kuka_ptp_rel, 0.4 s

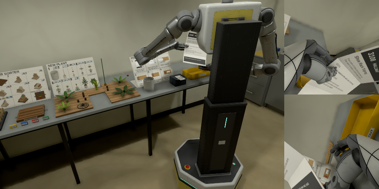R joints -1 29 -47 98 18 8 117, 502 -47 934, 17 97 19, 91 -8 -41, 87, tips 10 0 134, 25 102 135, 6 103 135, -11 103 132. L joints 16 49 -40 126 42 -31 107, 549 85 1102, -2 -98 -21, -93 -6 36, 0, tips 19 -50 131, 25 -62 132, 6 -60 129, -11 -77 131. Torso joints 891. Base. Camera -1135 553 1530, 88 -2 -47, -4 -100 -5

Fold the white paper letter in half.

R: PTP_REL {A1 -3.93, A2 1.93, A3 2.34, A4 8.30, A5 -6.66, A6 -4.60, A7 5.68}
R: GRIP(87.3)
L: PTP_REL {A1 0.14, A2 0.02, A3 -0.06, A4 -0.19, A5 0.19, A6 0.09, A7 -0.07}
